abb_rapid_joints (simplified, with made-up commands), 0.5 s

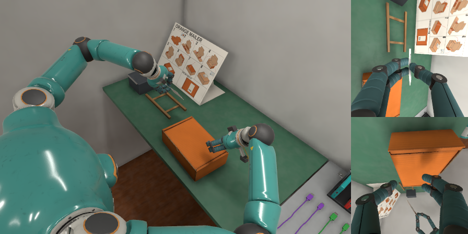R joints 82 54 -48 84 -75 71 44, 571 -78 141, 2 64 -77, -100 4 0, 52, tips 0 -35 145, 12 34 147, -12 34 147. L joints 95 67 -57 120 60 -101 -107, 547 221 229, 58 22 -79, 81 -1 59, 0, tips 0 7 145, 12 -7 146, -12 -5 146. Torso joints 435. Base. Camera 84 -443 840, 43 57 -70, 81 -59 2
T_ROB_R: MoveAbsJ [81.7,53.7,-48.5,83.6,-74.6,71.1,43.6], v10, fine, tool0;
T_ROB_R: g_MoveTo 51.8;
T_ROB_R: Set_thumb [0.0,-34.9,145.4];
T_ROB_R: Set_index [11.5,34.0,147.0];
T_ROB_R: Set_middle [-11.5,34.0,146.8];
T_ROB_L: MoveAbsJ [95.2,67.4,-56.7,120.3,60.4,-100.6,-107.3], v10, fine, tool0;
T_ROB_L: g_MoveTo 0.0;
T_ROB_L: Set_thumb [0.0,6.8,144.6];
T_ROB_L: Set_index [11.5,-7.4,145.6];
T_ROB_L: Set_middle [-11.5,-5.3,145.9];
Set_torso [435.1];
Set_base [0.0,0.0,0.0];

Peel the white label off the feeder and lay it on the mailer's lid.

T_ROB_R: g_MoveTo 52.2;
T_ROB_R: Set_thumb [0.0,-35.5,146.0];
T_ROB_R: Set_index [11.5,34.4,147.0];
T_ROB_R: Set_middle [-11.5,34.1,147.0];
T_ROB_L: MoveAbsJ [109.5,61.5,-70.1,115.7,65.1,-96.3,-102.1], v150, fine, tool0;
T_ROB_L: Set_thumb [0.0,0.1,141.8];
T_ROB_L: Set_index [11.5,-1.0,143.1];
T_ROB_L: Set_middle [-11.5,1.2,142.6];
Set_base [-0.1,0.0,0.0];
